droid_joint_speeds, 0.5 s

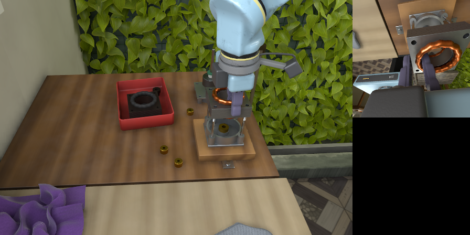R joints 12 31 -21 107 -2 56 -59, 477 -221 126, -7 1 -100, 8 -100 -2, 17. Torso joints 462. Camera 618 214 463, -5 -77 -63, -100 6 1

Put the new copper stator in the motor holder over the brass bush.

[0.01, 0.04, 0.01, 0.02, 0.04, -0.07, 0.00, 1.00, 0.000]
